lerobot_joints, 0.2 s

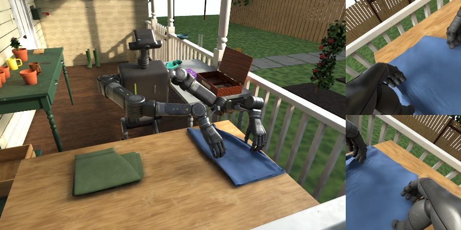R joints 97 -16 -93 56 56 -63 76, 578 242 55, 2 20 -98, 99 16 5, 55, tips 15 12 124, 21 82 126, 4 82 126, -13 82 121, -28 85 109. L joints 47 44 -2 81 58 -84 -6, 588 424 49, 2 -19 -98, -99 14 -5, 55, tips 15 -12 124, 21 -82 126, 4 -82 125, -13 -82 122, -28 -85 109. Torso joints 191. Base. Camera 1336 -247 756, -82 28 -50, 32 95 0
{"right_j1.pos": 97.2, "right_j2.pos": -16.2, "right_j3.pos": -92.8, "right_j4.pos": 56.3, "right_j5.pos": 55.6, "right_j6.pos": -62.6, "right_j7.pos": 76.4, "right_grip.pos": 58, "right_thumb_x.pos": 15.2, "right_thumb_y.pos": 11.6, "right_thumb_z.pos": 124.2, "right_index_x.pos": 21.3, "right_index_y.pos": 82.4, "right_index_z.pos": 125.5, "right_middle_x.pos": 3.7, "right_middle_y.pos": 81.7, "right_middle_z.pos": 125.6, "right_ring_x.pos": -12.8, "right_ring_y.pos": 82.4, "right_ring_z.pos": 121.4, "right_little_x.pos": -28.0, "right_little_y.pos": 84.5, "right_little_z.pos": 109.3, "left_j1.pos": 47.3, "left_j2.pos": 43.8, "left_j3.pos": -1.6, "left_j4.pos": 81.5, "left_j5.pos": 58.0, "left_j6.pos": -83.7, "left_j7.pos": -6.3, "left_grip.pos": 57, "left_thumb_x.pos": 14.7, "left_thumb_y.pos": -11.9, "left_thumb_z.pos": 124.4, "left_index_x.pos": 21.3, "left_index_y.pos": -81.8, "left_index_z.pos": 125.6, "left_middle_x.pos": 4.0, "left_middle_y.pos": -82.0, "left_middle_z.pos": 125.4, "left_ring_x.pos": -12.6, "left_ring_y.pos": -82.5, "left_ring_z.pos": 121.7, "left_little_x.pos": -28.0, "left_little_y.pos": -84.5, "left_little_z.pos": 109.4, "t1.pos": 191.3, "forward.pos": 0.0, "left.pos": 0.0, "turn_left.pos": 0.0}

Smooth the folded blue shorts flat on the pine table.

{"right_j1.pos": 94.8, "right_j2.pos": -17.2, "right_j3.pos": -93.8, "right_j4.pos": 54.5, "right_j5.pos": 52.8, "right_j6.pos": -61.2, "right_j7.pos": 78.0, "right_grip.pos": 58, "right_thumb_x.pos": 15.5, "right_thumb_y.pos": 11.8, "right_thumb_z.pos": 124.2, "right_index_x.pos": 21.3, "right_index_y.pos": 82.6, "right_index_z.pos": 125.6, "right_middle_x.pos": 3.7, "right_middle_y.pos": 81.0, "right_middle_z.pos": 125.6, "right_ring_x.pos": -12.7, "right_ring_y.pos": 81.8, "right_ring_z.pos": 121.5, "right_little_x.pos": -27.8, "right_little_y.pos": 83.6, "right_little_z.pos": 109.3, "left_j1.pos": 44.4, "left_j2.pos": 43.5, "left_j3.pos": -0.8, "left_j4.pos": 82.1, "left_j5.pos": 58.0, "left_j6.pos": -81.9, "left_j7.pos": -6.9, "left_grip.pos": 58, "left_thumb_x.pos": 14.8, "left_thumb_y.pos": -12.2, "left_thumb_z.pos": 124.4, "left_index_x.pos": 21.2, "left_index_y.pos": -82.0, "left_index_z.pos": 125.6, "left_middle_x.pos": 4.0, "left_middle_y.pos": -81.5, "left_middle_z.pos": 125.4, "left_ring_x.pos": -12.6, "left_ring_y.pos": -82.7, "left_ring_z.pos": 121.7, "left_little_x.pos": -27.9, "left_little_y.pos": -84.5, "left_little_z.pos": 109.4, "t1.pos": 191.2, "forward.pos": 0.1, "left.pos": -0.2, "turn_left.pos": 0.0}
